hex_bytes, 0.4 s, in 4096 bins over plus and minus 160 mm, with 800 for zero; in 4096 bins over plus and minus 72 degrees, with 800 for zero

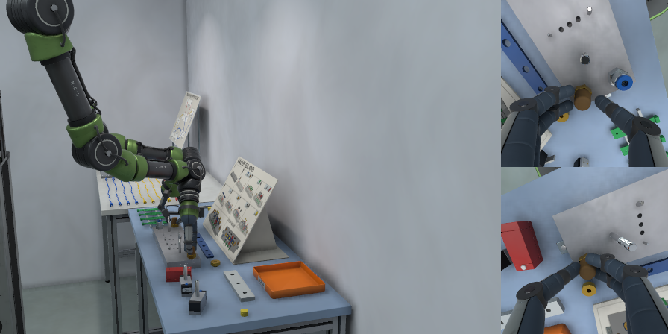R -188 593 1583, 0 100 0, -5 0 100, 9, tips 0 -13 144, 12 10 145, -12 18 146. L -281 593 1889, 0 100 0, -96 0 27, 28, tips 0 23 145, 12 -22 146, -12 -22 146. Base. Camera 1453, 0 21 98, 100 0 0

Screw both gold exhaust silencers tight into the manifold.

800800800800800800FF38008008008008008008008008008018007FA800800800D9B8007CB800800835801800842801800800800
